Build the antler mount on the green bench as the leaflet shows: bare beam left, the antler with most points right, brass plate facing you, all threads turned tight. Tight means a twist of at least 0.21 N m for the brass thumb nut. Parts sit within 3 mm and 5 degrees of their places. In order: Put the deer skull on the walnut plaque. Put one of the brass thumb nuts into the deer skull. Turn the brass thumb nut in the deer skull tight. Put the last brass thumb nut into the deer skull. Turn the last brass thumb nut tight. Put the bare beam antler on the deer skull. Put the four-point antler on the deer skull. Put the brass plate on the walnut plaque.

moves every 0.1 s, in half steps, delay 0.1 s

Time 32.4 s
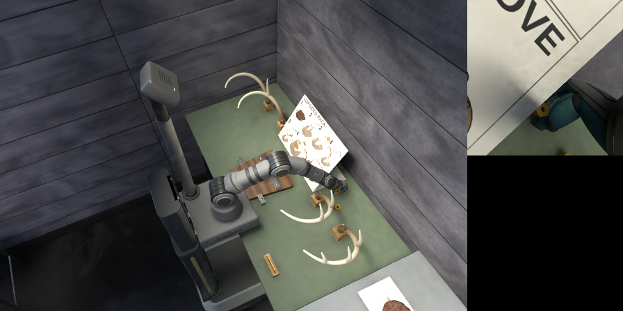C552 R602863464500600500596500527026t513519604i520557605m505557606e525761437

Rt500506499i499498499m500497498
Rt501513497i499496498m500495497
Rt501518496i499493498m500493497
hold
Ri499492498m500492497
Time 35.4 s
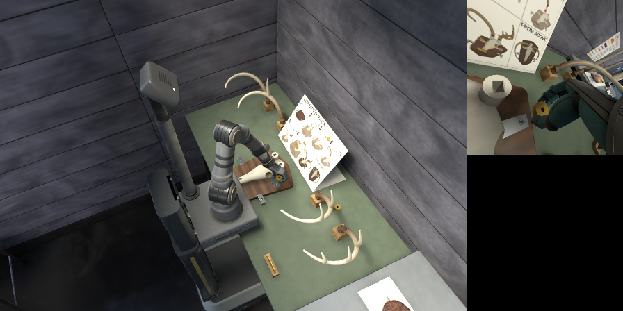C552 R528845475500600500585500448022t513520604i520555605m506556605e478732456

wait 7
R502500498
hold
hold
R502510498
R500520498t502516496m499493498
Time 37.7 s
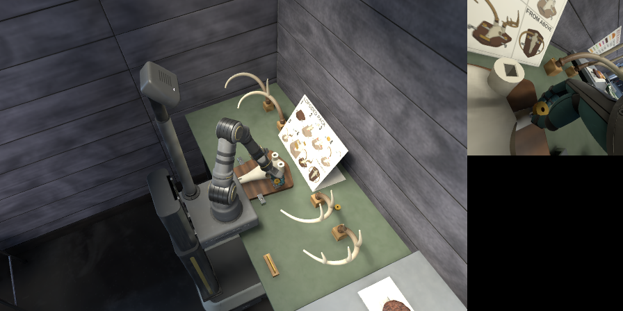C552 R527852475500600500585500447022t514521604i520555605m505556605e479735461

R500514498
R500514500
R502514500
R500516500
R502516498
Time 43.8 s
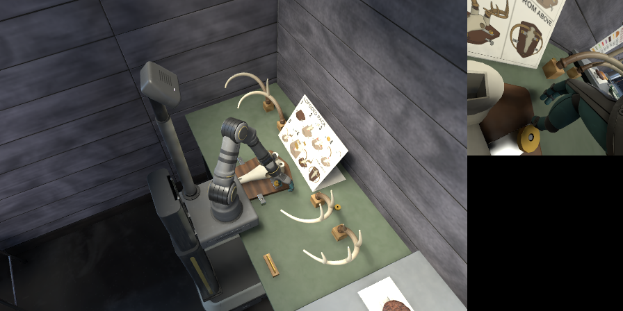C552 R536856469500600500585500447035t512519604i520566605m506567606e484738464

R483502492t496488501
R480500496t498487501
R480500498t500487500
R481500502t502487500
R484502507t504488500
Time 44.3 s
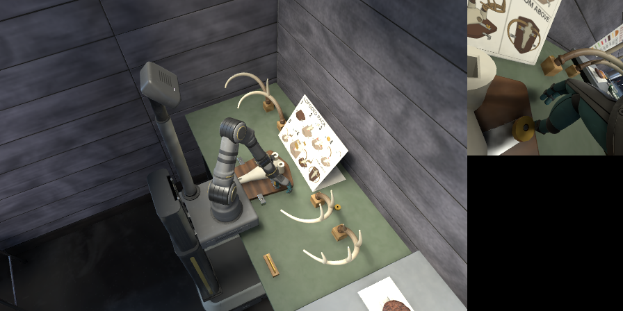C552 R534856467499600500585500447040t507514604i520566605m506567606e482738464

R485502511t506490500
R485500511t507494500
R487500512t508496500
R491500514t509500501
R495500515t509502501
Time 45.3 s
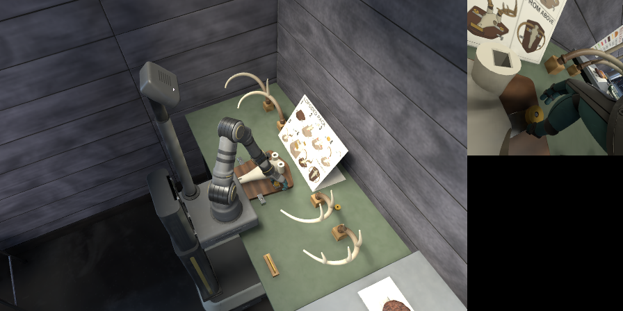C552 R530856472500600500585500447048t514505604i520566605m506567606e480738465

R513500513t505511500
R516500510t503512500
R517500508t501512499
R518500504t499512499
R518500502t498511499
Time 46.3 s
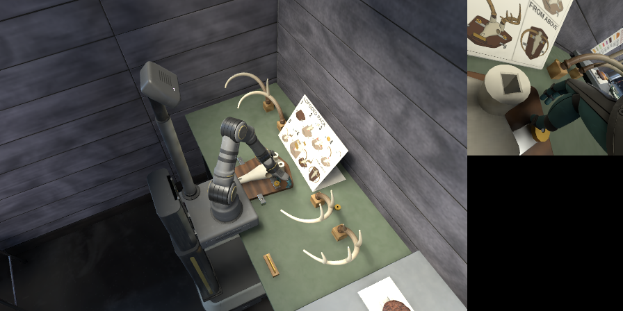C552 R535856474499600500585500447035t516519604i520566605m506567606e483739465

R511500486t494498500
R508500483t493498500
R506500481t493497500
R504500480t493496500
R502500480
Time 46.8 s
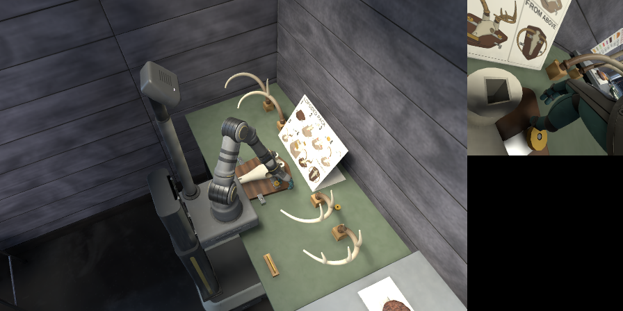C552 R537856472500600500585500447037t515517604i520566605m506567606e484739465

R496500481t493495500
R492500482t493494499
R489500483t493493499
R487500485
R485500486t494490500
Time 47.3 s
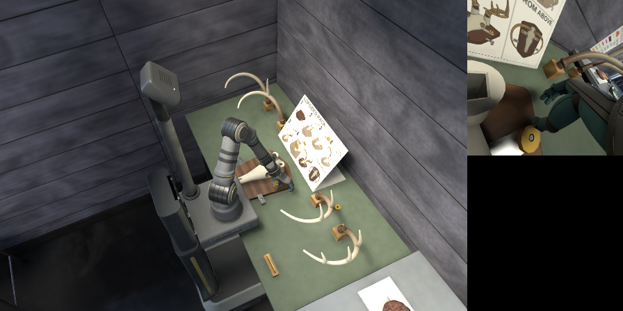C552 R537856469499600500585500447036t511518604i520566605m506567606e483739464

R483500492t496489500
R482502496t499488501
R482502500t501488501
R481502502t503489501
R482500506t505491500
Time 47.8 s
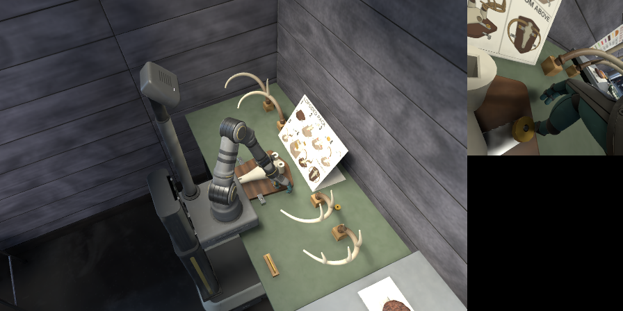C552 R534856467499600500585500447042t506512604i520566605m506567606e482738464

R484500509t507493500
R487500512t508495500
R489500512t508497501
R491500514t509499501
R492500517t509501501
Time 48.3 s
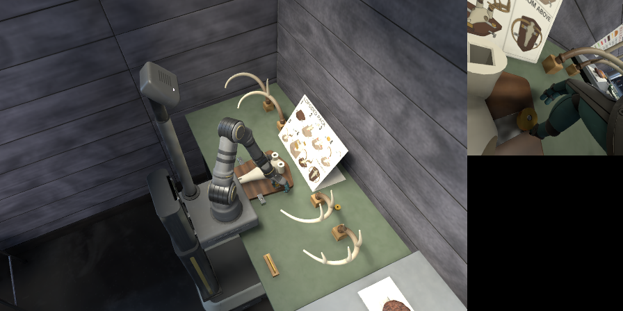C552 R531856468500600500585500447048t508506604i520566605m506567606e481738464

R496500518t510503500
R500500518t509505500
R502500519t509506500
R506500518t508508500
R509500514t506510500
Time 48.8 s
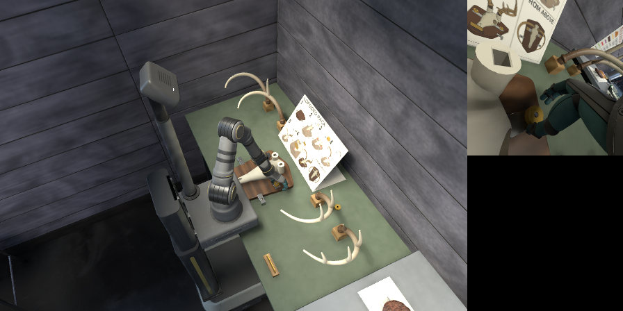C552 R530856472500600500585500447049t515505604i520566605m506567606e480738465

R513500513t504511500
R514500511t502511500
R517500508t501512499
R518500504t499511499
R518498500t498511499
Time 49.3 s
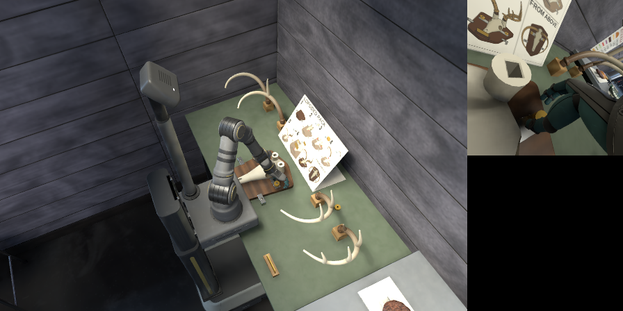C552 R531857475499600500585500447044t518510605i520566605m506567606e481739465

R519498498t497510499
R517498496t496508499
R516500491t495506499
R515500489t494504500
R515500487t493502500
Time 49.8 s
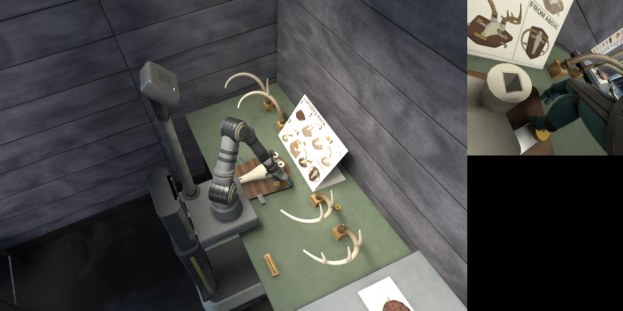C552 R535857474499600500585500447036t517517604i520566605m506567606e483739466

R513500487t493501500
R512500484t493499500
R506500483
R502500480t493497500
R498500479
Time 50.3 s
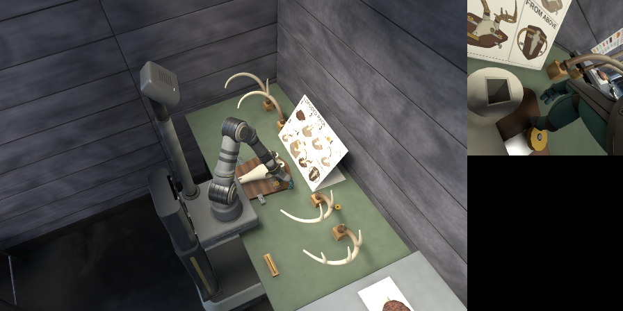C552 R537857473499600500585500447036t514517604i520566605m506567606e484740465

R498500481t493495499
R496500481t493494499
R491500484t494492499
R487500487t495491500
R484500490t496490500
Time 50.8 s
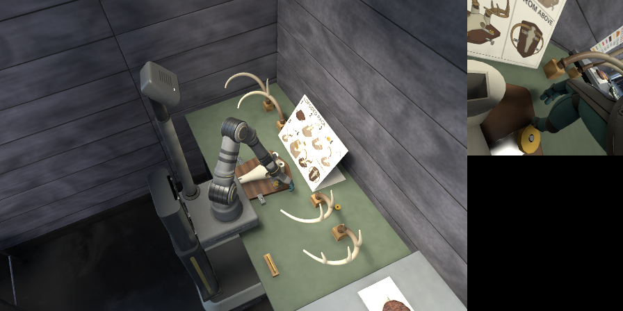C552 R537856469499600500585500447035t511518603i520566605m506567606e483739465

R483500492t497489501
R483500494t498487501
R482502496t500487501
R481502502t502487500
R482502506t504488500
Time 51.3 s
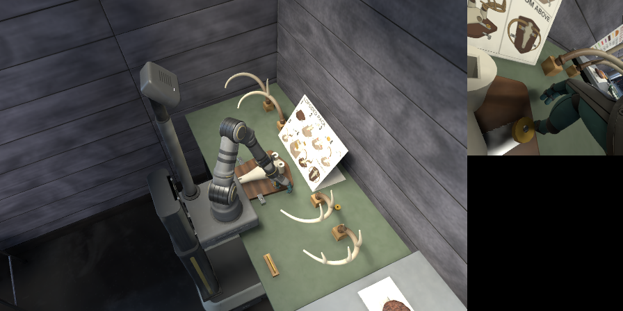C552 R534856467499600500585500447041t507513604i520566605m506567606e482738464

R484500509t505490500
R486500509t507493500
R487500512t508496501
R491500514t509499501
R492500517t509501501
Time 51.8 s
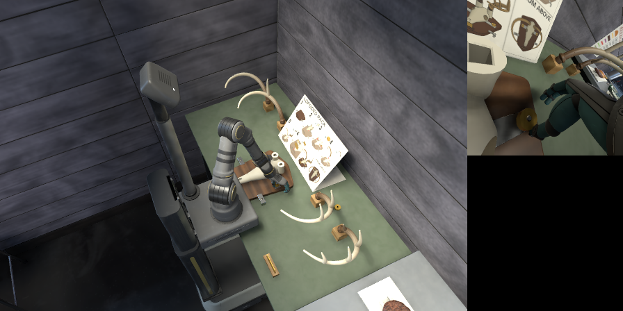C552 R531857469500600500585500447050t509504604i520566605m506567606e480738465

R494500517t509504500
R498500518t508506500
R502500517t507507500
R507500516t507508500
R509500516t506509500
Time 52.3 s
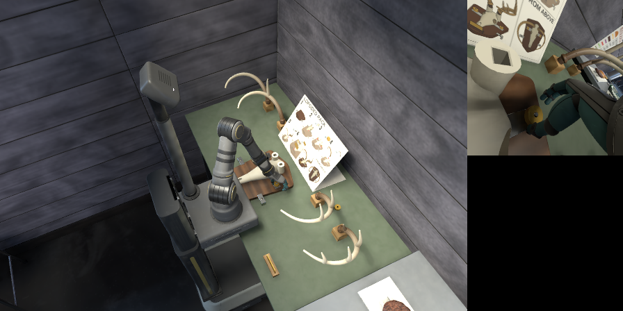C552 R530857472500600500585500447049t513505604i520566605m506567606e480738465

R512500513t505511500
R514498511t503512500
R517498508t502512500
R517498506t501512499
R518500502t499512499
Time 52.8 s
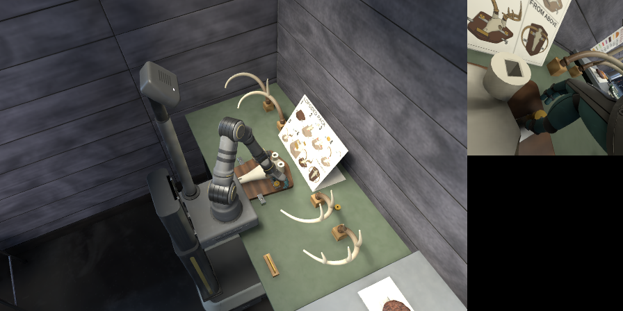C552 R531857474499600500585500447044t518509605i520566605m506567606e481739466

R519500498t497511499
R520500494t496509499
R518500492t495507499
R516500491t494505499
R515500489t493502499
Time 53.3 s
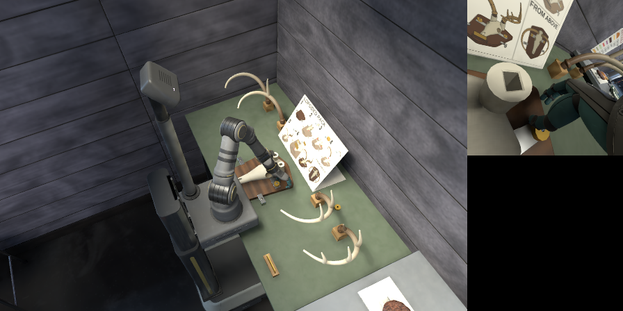C552 R534857475499600500585500447036t517518604i520566605m506567606e482740466

R511498486
R510498484t494499500
R508498481t494498500
R506500481t493497500
R502500482t493496500
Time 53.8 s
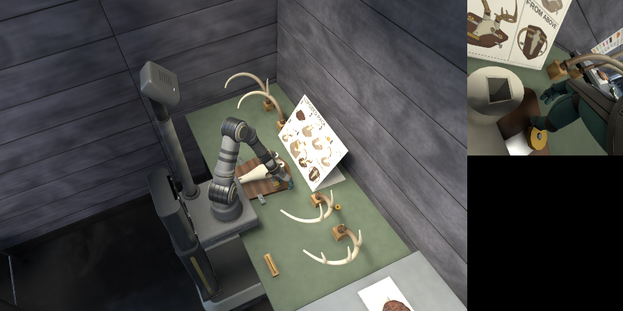C552 R537857473500600500585500447036t514518604i520566605m506567606e483740466

R498500481t493495500
R494500482t494494500
R490500481t494492500
R489500483t495491500
R487500487t495490500
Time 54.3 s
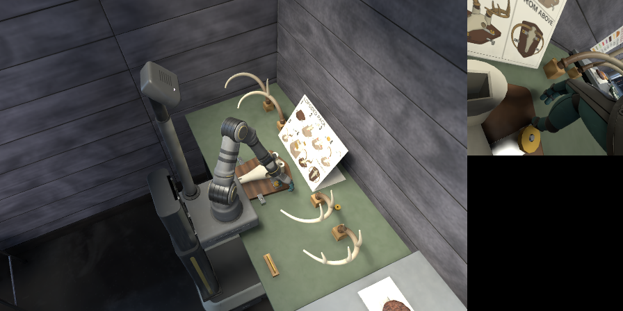C552 R537857469500600500585500447035t511518604i520566605m506567606e483739465

R484502490t496489501
R482502496t498488501
R482502498t500488501
R482502500t502488500
R483500504t504489500
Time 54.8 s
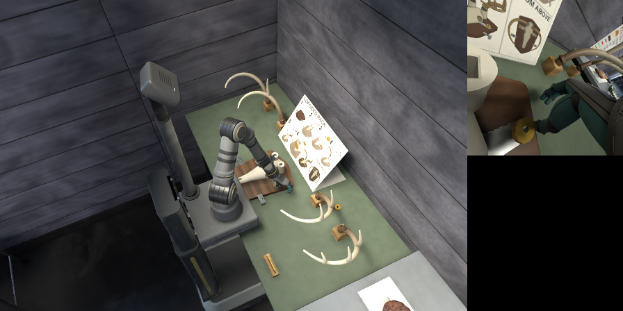C552 R534857467499600500585500447040t507514605i520566605m506567606e482738465

R484500509t506490500
R485500511t507493500
R487500513t508495500
R489500514t509498500
R493500515t509500500
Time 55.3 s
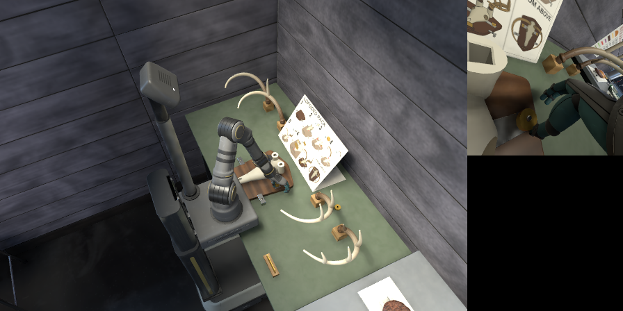C552 R531857468500600500585500447048t508505604i520566605m506567606e480738465

R495500515t509502500
R498500518t509504500
R500500518t508506501
R504500517t507508501
R509500516t506509500
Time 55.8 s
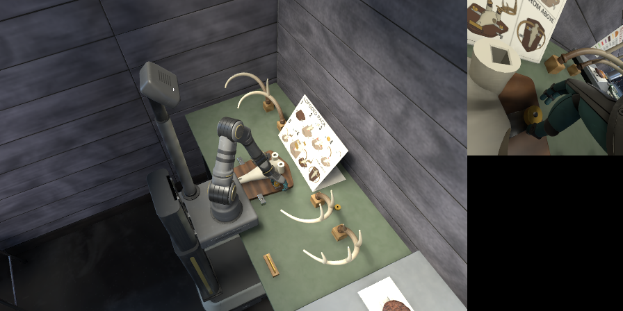C552 R529857471500600500585500448049t513505604i520566605m506567606e480738465

R511500515t505510500
R513500513t504511500
R516500510t502512500
R518500504t501512499
R518498502t499511499
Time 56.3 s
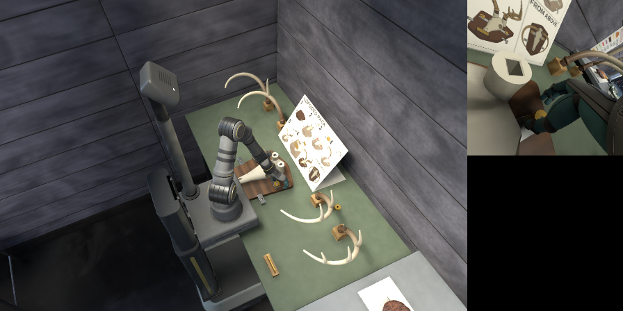C552 R531857475499600500585500447044t518510605i520566605m506567606e481739466

R518498500t498510499
R519498496t496508499
R518500494t494505499
R517500489t494503499
R515500489t493501500
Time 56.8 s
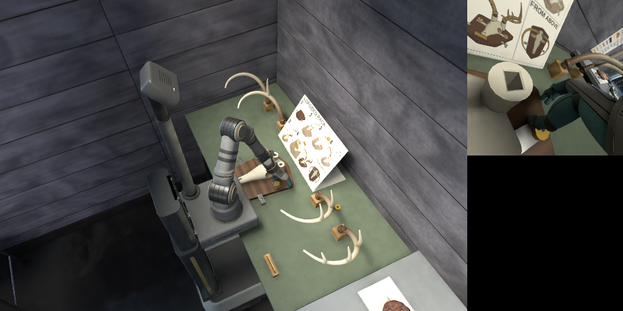C552 R534857475499600500585500447036t517518604i520566605m506567606e482740466

R513500488t494499500
R509500486t493498500
R506500481t493498500
R505500479t493498500
R503500478t492498500
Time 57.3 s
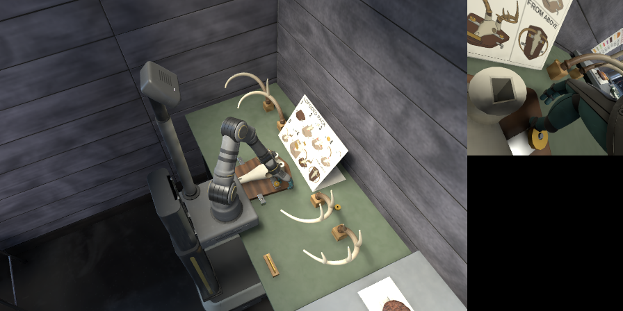C552 R537857473500600500585500447038t515516604i520566605m506567606e483740466

R501500478
R496500479t491497500
R490500479t490496499
R486500481t490495499
R485500486t491493499
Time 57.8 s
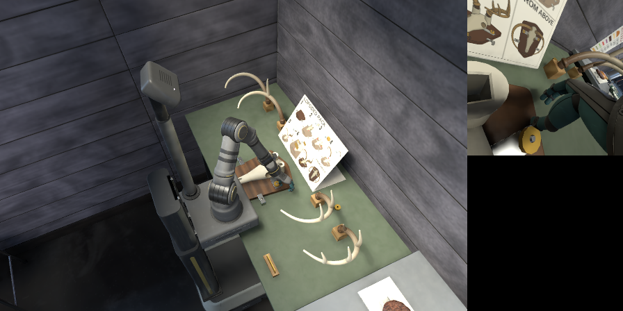C552 R537857470499600500584501446036t512518604i520566605m506567606e483739465

R484502488t493490500
R483502492t496490500
R482502496t499489500e497496497
R484500500t502490500
R483500502t505491501
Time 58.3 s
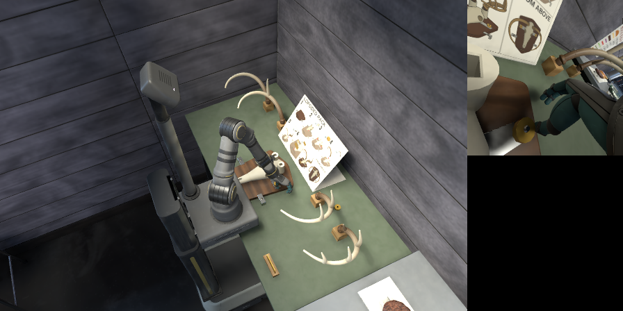C552 R534857467500600500585500447040t505514603i520566605m506567606e482739465

R485500505t506493501
R484500507t507496501
R485500511t508495501
R486502515t508493501
R487502520t508491501
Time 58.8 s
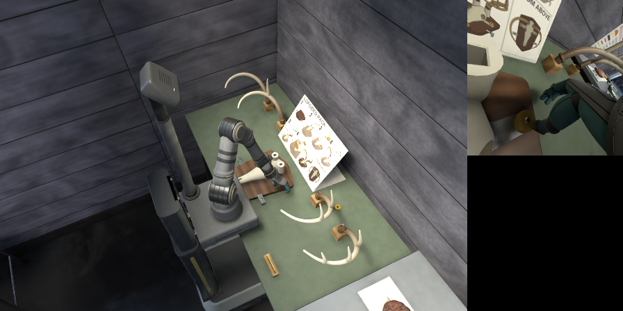C552 R531857468500600500585500447039t508515604i520566605m506567606e481738464

R489502522t509489500
R492502525t510488500
R496502526t512486500
R500502529t513483501
R499502531t515481501
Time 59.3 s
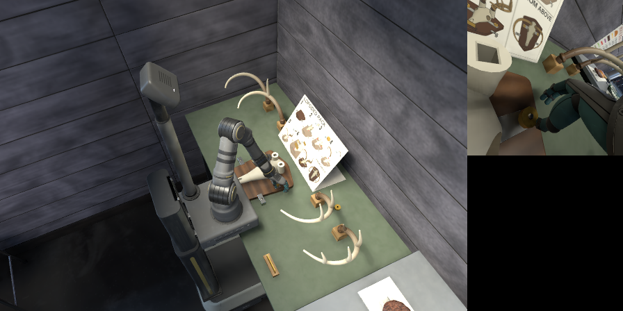C552 R530857469499600499585500447034t506520603i520566605m506567606e481738465

R495502532t517479501
R502500502500500500500t520478500
Rt523477500
Rt525476499
Rt523479498
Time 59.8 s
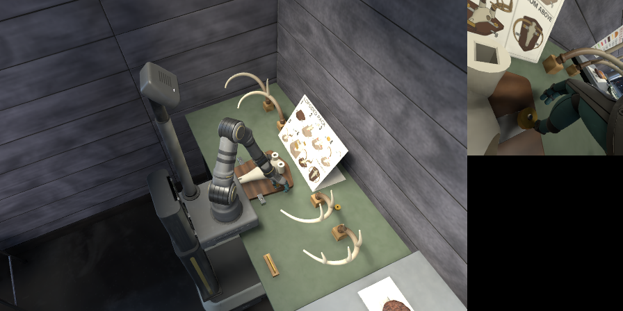C552 R531857468499600499585500448040t509514604i520566605m506567606e481738465

hold
Rt520481497
Rt519482497
R495502515
R492504507504504499500t517482497
R486504509t515483498
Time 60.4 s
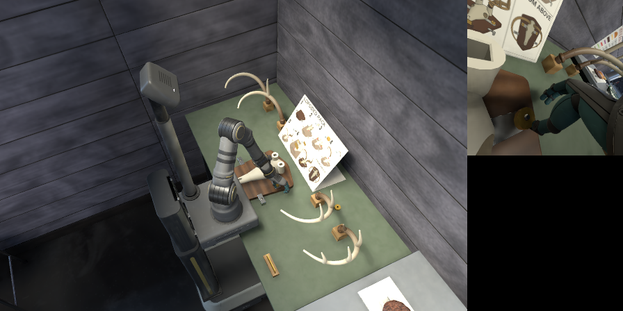C552 R531857467499600498585500448042t512512605i520566605m506567606e481738465

R480504516t513483498
R478502526t511486498
R480500524t501502500
R486500528t492512502
R491500531t490515502
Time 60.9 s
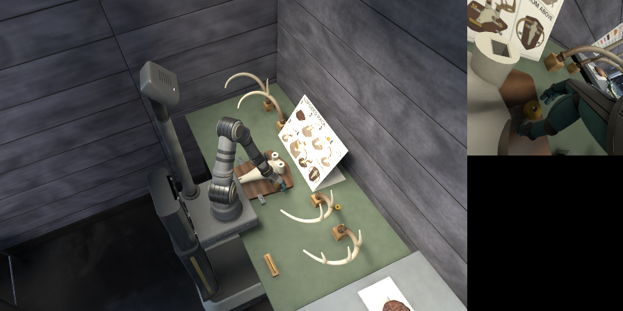C552 R527857471500600500585500447056t523498603i520566605m506567606e479738465

R499500533t492512501
R505500532t495507500
R507500524
R505502515
hold
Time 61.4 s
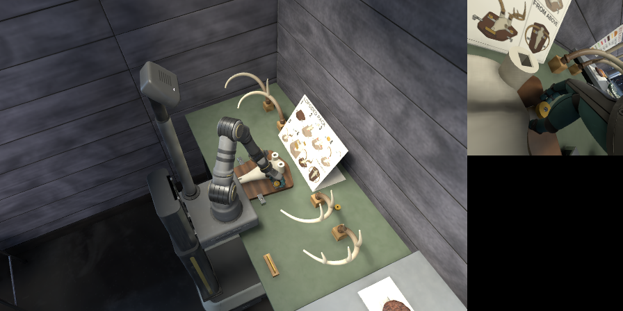C552 R527857477500600500584500446042t513512605i520566605m506567606e479739466

R502500502
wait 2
R502500490
R504500482
R504500480
hold
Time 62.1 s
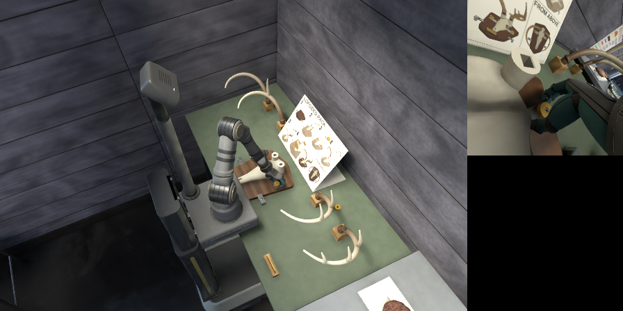C552 R527857477500600500584500446042t513512605i520566605m506567606e479739467

hold
hold
R500498498
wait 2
Rt500502500i500497500m500497500
Rt500504500i500495500m500494500
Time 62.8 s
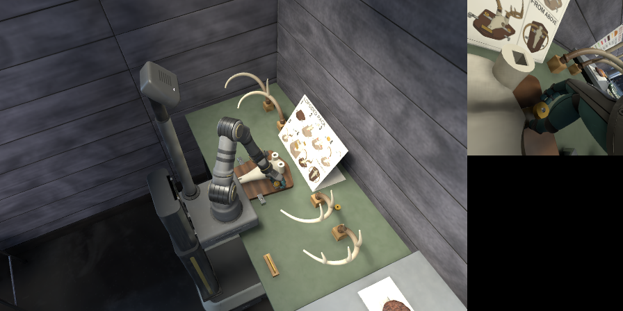C552 R527857475500600500585500447041t513512605i520566605m506567606e479739466

Rt500504500i500495500
Rt500505500i500494500m500494500
Rt500505500i500494500m500494500
Rt500505500i500494500m500494500
Rt500505500i500494500m500494500
